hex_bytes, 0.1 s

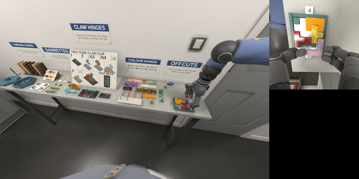R 392 507 408, 1 100 3, 18 -3 98, 45, tips 0 -34 159, 15 33 161, -15 33 161. Base. Camera 542, 0 69 72, 100 1 0

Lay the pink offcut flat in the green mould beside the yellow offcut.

800804815800800800CDB800800800800800800800800800800800800
